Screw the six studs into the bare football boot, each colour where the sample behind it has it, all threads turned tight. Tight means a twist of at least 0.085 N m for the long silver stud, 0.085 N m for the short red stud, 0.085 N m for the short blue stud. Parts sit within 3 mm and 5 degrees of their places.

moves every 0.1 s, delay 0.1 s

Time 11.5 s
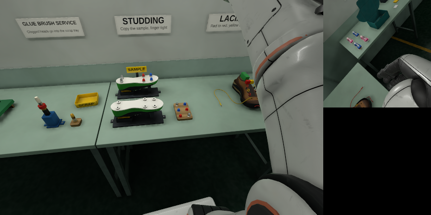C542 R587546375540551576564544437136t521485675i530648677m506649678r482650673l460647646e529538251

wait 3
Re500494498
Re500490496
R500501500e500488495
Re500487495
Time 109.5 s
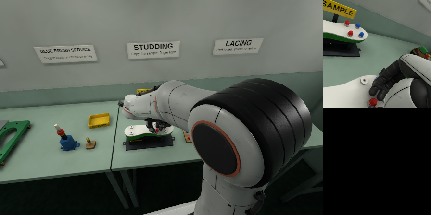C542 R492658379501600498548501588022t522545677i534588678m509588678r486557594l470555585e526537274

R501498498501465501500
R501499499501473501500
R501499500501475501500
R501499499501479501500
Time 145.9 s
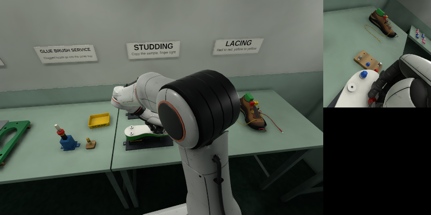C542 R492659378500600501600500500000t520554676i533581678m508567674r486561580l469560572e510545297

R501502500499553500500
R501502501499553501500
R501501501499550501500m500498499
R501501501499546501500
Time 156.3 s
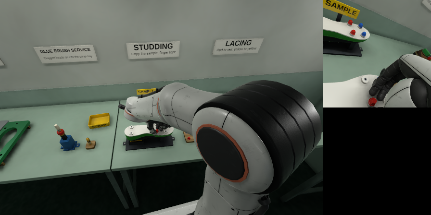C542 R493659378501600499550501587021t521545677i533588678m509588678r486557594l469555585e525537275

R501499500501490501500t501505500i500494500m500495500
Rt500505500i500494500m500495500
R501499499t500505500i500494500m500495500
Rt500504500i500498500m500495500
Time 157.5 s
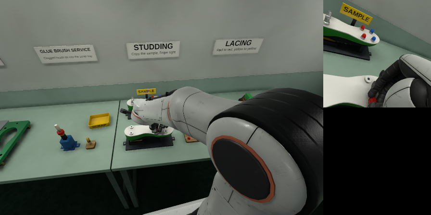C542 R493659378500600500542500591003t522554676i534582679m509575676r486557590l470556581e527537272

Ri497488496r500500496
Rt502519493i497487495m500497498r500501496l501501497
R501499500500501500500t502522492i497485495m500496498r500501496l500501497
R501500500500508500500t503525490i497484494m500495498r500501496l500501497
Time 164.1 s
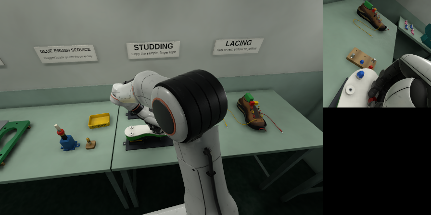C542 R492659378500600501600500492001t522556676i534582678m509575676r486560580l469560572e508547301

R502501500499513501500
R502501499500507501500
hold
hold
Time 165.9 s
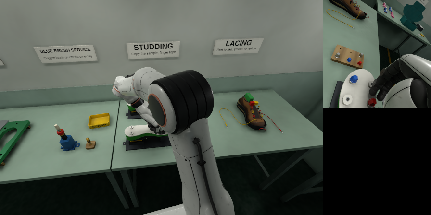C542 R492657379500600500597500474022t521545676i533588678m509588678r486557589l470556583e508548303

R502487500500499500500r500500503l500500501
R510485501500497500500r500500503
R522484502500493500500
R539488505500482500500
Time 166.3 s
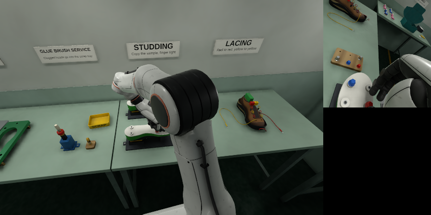C542 R495652380500600500597500478022t521545676i533588678m509588678r486557593l470556584e511546300

R552495507500471500500
R556503507500465500500
R553508506501462499500
R547514505501463499500
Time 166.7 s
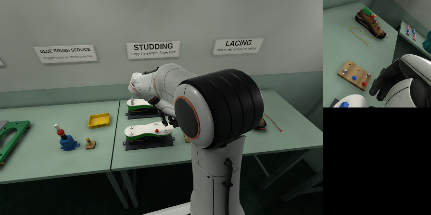C542 R516651383499600499598502522022t521545676i533588678m509588678r486557594l470556584e523539285

R542519505501465499500
R538523505502466499500
R534532504502467499500
R528538502502471499500
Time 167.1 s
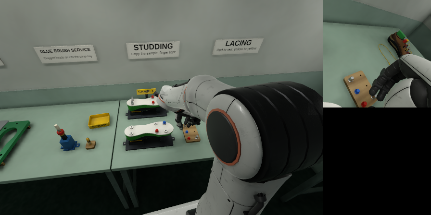C542 R534660386500600498573501569022t521545676i533588678m509588678r486557594l470556584e529537277

R517533500502481500500
R506522499502490500500
R501511499
R500506499501499500500
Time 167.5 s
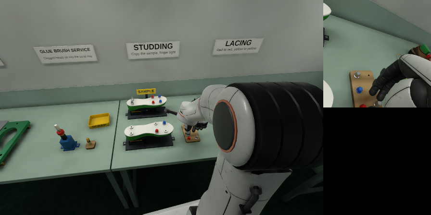C542 R540673387500600499553501585022t521545676i533588678m509588678r486557594l470556584e530538281

hold
R500500500
hold
hold
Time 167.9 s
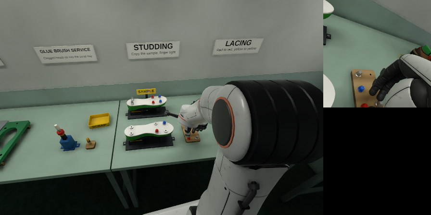C542 R540674387500600500553500585022t521545676i533588678m509588678r486557594l470556584e530538281

R500505500500499500500
R500512500
R501519499500498500500
R501523499500498500500
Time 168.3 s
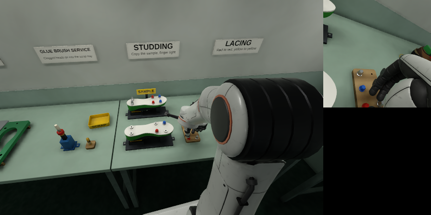C542 R540677387500600500552500586022t521545676i533588678m509588678r486557594l470556584e530539286

R500520499500498500500
R500513499
R500506499
R500503499
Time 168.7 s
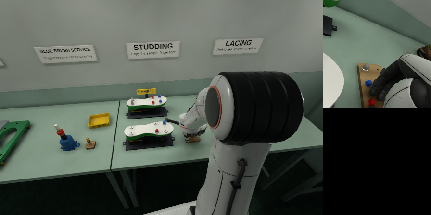C542 R540685387500600499549500587022t521545676i533588678m509588678r486557594l470556584e530540291

R500502499
hold
hold
R500500499i501500501
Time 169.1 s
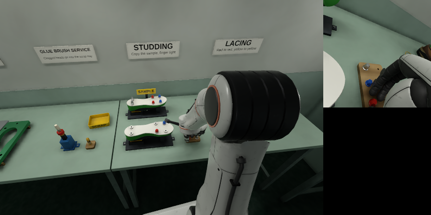C542 R540685387500600500550500587021t521545676i533588678m509587678r486557594l470556584e530540291

Rt500502500i501499500m500498500
Rt500504500i500496500m500495500
R500500499i500495500
Rt500504500m500495500
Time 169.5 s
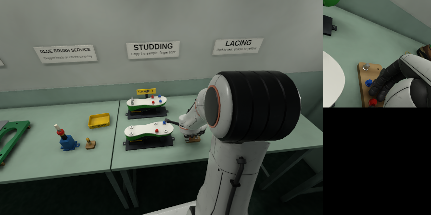C542 R540685387500600500550500587016t521547676i534586678m509584678r486557594l470556584e530540291

Rt500504500i500495500m500495500
Ri500495500m500495500
Rt500504500i500494500m500495500
Rt500499500i500494500m500499500
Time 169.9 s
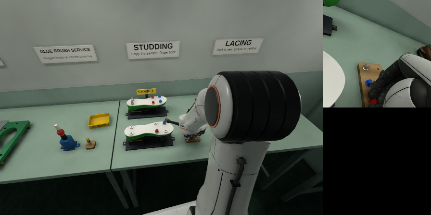C542 R540685387500600500550500587007t521551677i534580678m509579678r486557594l470556584e530540291

Rt500501500m500499499
Rt500505499i499499499m500497498r500500498l500500499
Rr500500496l501500496
Rt500506498i499499499m500496499
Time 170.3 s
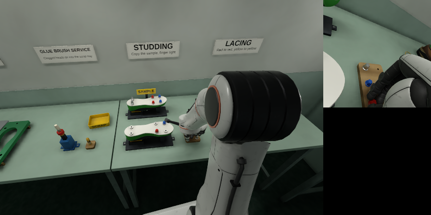C542 R540685387500600500550500587005t521551677i534577678m509579678r486557593l470556584e530540291

Rr500500496l501501496
Rr499501496l500501497
Rt500504499
hold
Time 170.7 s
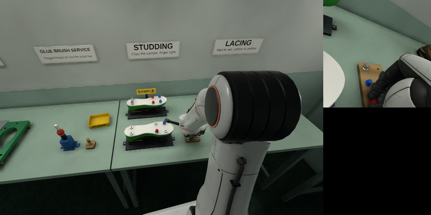C542 R540685387500600500549500587005t521552676i534577678m509578679r486557587l470557579e530540291

R500499500r500501498l500500499
R500497500
R500495499
R500493499
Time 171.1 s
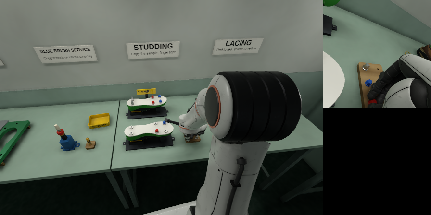C542 R540685387500600500550500587005t521552676i534577678m509578679r486558585l469557578e530540290

R500492500
R500489500500499500500
R499482500500495500500
R498476499500490500500
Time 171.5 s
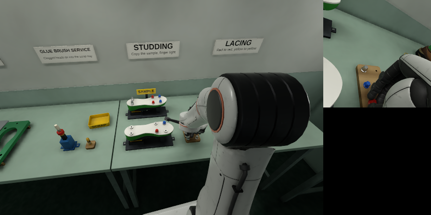C542 R540681387500600500548500588005t521552676i534577678m509578679r486558585l469557578e530539285

R498477499500488500500
R498483500500488500500
R497486500500487500500
R497489500500489501500
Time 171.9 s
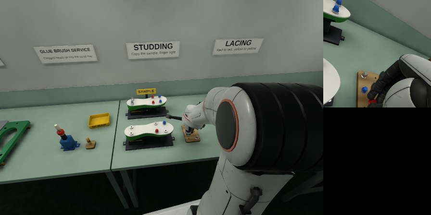C542 R539672387501600500532500595005t522552676i534577678m509578679r486558585l469557578e531537277

R498491500500490501500
R498492500500491500500
R497493500500492500500
R497493500500492500500
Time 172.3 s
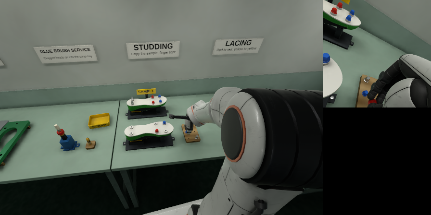C542 R537668387500600500518500598005t522552676i534577678m509578679r486558585l469557578e531537274

R497493501500492500500
R496493500500492500500
R496493500500491500500
R496492500500490500500
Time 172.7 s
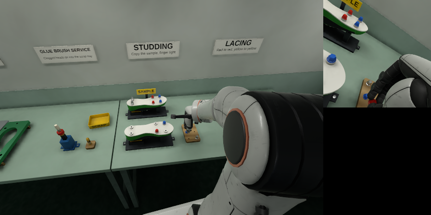C542 R536665387501600500505500600005t522552676i534577678m509578679r486558585l469557578e531537273

R495491501500488501500
R493490500500485501500
R492489501500483500500
R490487501500479500500
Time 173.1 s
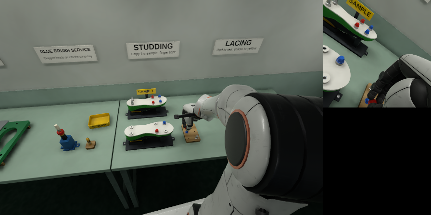C542 R533661388501600500486500599005t522552676i534577678m509578679r486558585l469557578e531537272

R487486502499473501500
R486484503499469501500
R482483503499463501500
R476483503499455501500
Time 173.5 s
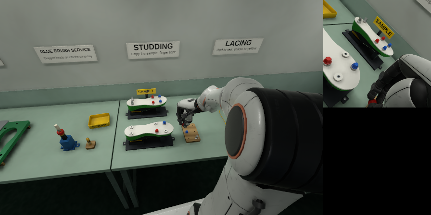C542 R527655389501600500446501584005t522552676i534577678m509578679r486558585l469557578e533538278

R472484504499450501500
R469485505499447501500
R466488505498447501500
R464491505498448501500
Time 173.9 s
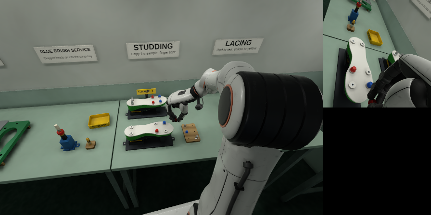C542 R515647391501600502403501524005t522552676i534577678m509578679r486558585l469557578e534542296

R461495505498449500500
R457497506498449500500
R461501506497459500500
R471505504497473500500
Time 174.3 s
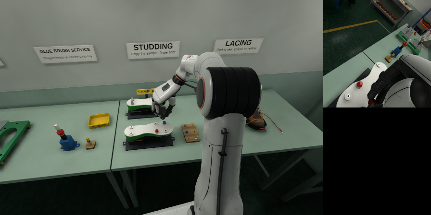C542 R497644394500600502413500451005t522552676i534577678m509578679r486558585l469557578e527553316

R484506501499486500500
R493505500
hold
R501501499499500500500
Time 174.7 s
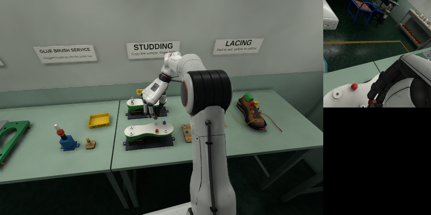C542 R491647394500600500424500435005t522552676i534577678m509578679r486558585l469557578e524556321

hold
hold
R501500499
R500505499
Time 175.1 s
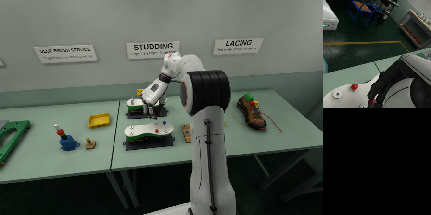C542 R491647394500600499424499435005t522552676i534577678m509578679r486558585l469557578e524556321

R500510499
R500515499t499504499m500496498
R501517499
R501515498
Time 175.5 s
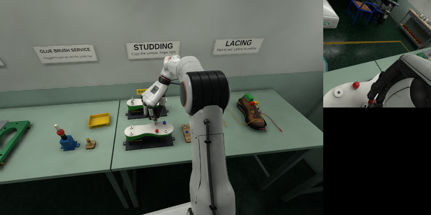C542 R490652394500600499424500435005t521551677i534577678m509578679r486558585l469557578e524558323

R501509498
R501504499501500500500
R500502499
R500501499
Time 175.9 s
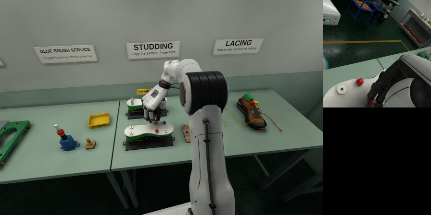C542 R491657394500600500424500435005t521551677i534577678m509578679r486558585l469557578e524558323

hold
hold
hold
hold
hold
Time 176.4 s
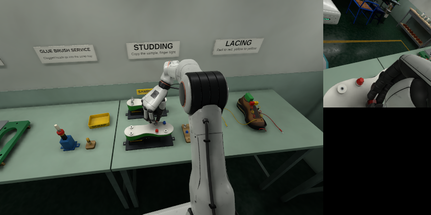C542 R490657394500600500424500435005t521552677i534577678m509578679r486558585l469557578e524558323

hold
R502499499
hold
hold
R501499500
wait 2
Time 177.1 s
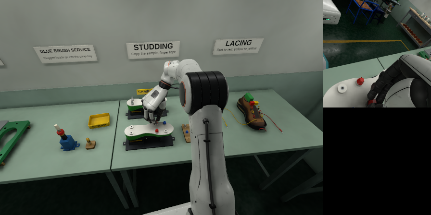C542 R491657394500600500424500435005t521552677i534577678m509578678r486558585l469557578e524558323

R501500499
R501501499
hold
Rt501505499i499497499
hold
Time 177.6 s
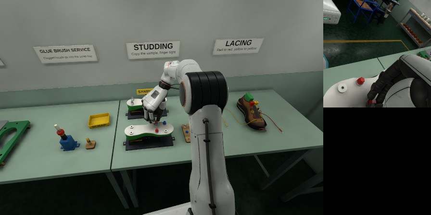C542 R491657394500600500424500435005t521552677i534577678m509578678r486558585l469557578e524558323

hold
R501499499500511500500t501508498i499496499m500495498
R501499499500523500500t501512496i499494498m500494497r500501498l501501498
R501499498500536500500r500501497l501501497
R501499498500547500500m499493497r500501496l501501497
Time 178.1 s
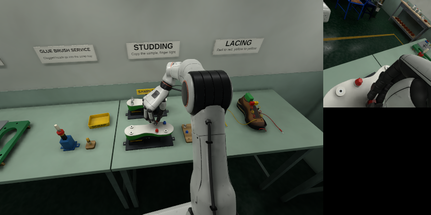C542 R491657394500600500411500454004t522552677i534577678m509578678r486559584l469558576e526553317

R502499498501552500500l500501497
R501499498501552500500r499501497
R501499498502548500500
R501499498502544500500
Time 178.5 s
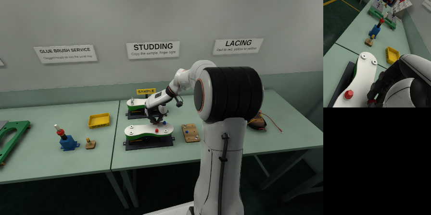C542 R491657394500600498404501528003t521553676i534577678m508577678r486560580l469559573e529543299

R501499498502539500500r500502499l500501499
R500499498502532500500
R500499498501527499500
R500499499501524499500
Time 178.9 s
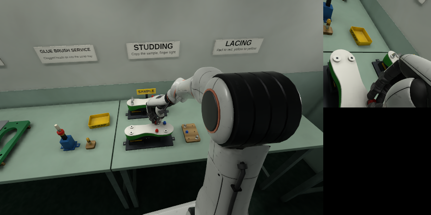C542 R491658394499600499432500574003t521553676i534577678m508577678r486561579l468560572e528539286

R500499499501520499500
R500499499501517500500
R500499499501515500500
R500499499500514500500
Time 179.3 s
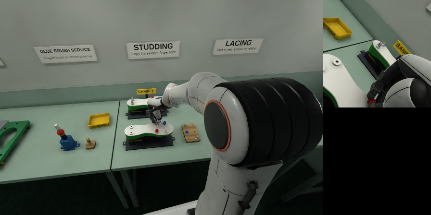C542 R491658394500600500457500590003t521553676i534577678m508577678r486561579l468560572e527538281

R500499499500513500500
R500500500500512500500
R500499499500513500500
R500499499500513500500
